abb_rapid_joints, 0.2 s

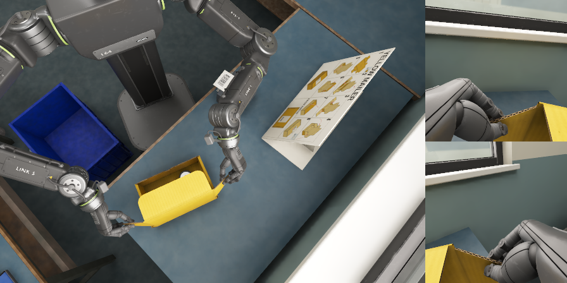R joints 109 51 -130 105 26 -31 147, 625 -192 190, 37 62 -70, 86 -51 1, 0, tips 12 31 104, 18 40 105, 3 43 105, -10 45 102, -23 40 92. L joints 51 40 -53 107 25 -63 105, 621 111 191, 38 -61 -70, -85 -52 -1, 0, tips 12 -31 104, 18 -40 105, 4 -43 105, -10 -45 103, -23 -39 92. Torso joints 725. Base. Camera 704 27 1045, -24 11 -96, 41 91 1
T_ROB_R: MoveAbsJ [108.5,51.2,-129.5,105.1,26.4,-31.4,146.8], vmax, fine, tool0;
T_ROB_R: g_MoveTo 0.0;
T_ROB_R: Set_thumb [12.5,31.0,103.8];
T_ROB_R: Set_index [18.2,39.9,104.8];
T_ROB_R: Set_middle [2.8,42.5,105.2];
T_ROB_R: Set_ring [-10.4,45.3,101.9];
T_ROB_R: Set_little [-23.4,40.2,92.0];
T_ROB_L: MoveAbsJ [50.6,39.9,-53.4,106.8,25.1,-63.0,105.1], vmax, fine, tool0;
T_ROB_L: g_MoveTo 0.0;
T_ROB_L: Set_thumb [11.9,-31.3,104.0];
T_ROB_L: Set_index [17.6,-40.3,104.9];
T_ROB_L: Set_middle [3.7,-42.8,105.3];
T_ROB_L: Set_ring [-10.2,-45.0,102.8];
T_ROB_L: Set_little [-23.3,-39.5,92.2];
Set_torso [724.7];
Set_base [0.0,0.0,0.0];

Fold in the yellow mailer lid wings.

T_ROB_R: MoveAbsJ [97.6,53.9,-118.9,111.9,13.6,-46.0,156.3], vmax, fine, tool0;
T_ROB_R: Set_thumb [17.1,55.5,92.0];
T_ROB_R: Set_index [15.9,27.0,98.8];
T_ROB_R: Set_middle [4.3,32.9,99.5];
T_ROB_R: Set_ring [-9.6,42.0,100.8];
T_ROB_L: MoveAbsJ [45.3,37.3,-53.7,111.9,9.4,-68.1,117.1], vmax, fine, tool0;
T_ROB_L: Set_thumb [15.7,-56.0,91.7];
T_ROB_L: Set_index [15.8,-25.5,97.9];
T_ROB_L: Set_middle [4.4,-35.4,101.7];
T_ROB_L: Set_ring [-9.5,-39.4,100.6];
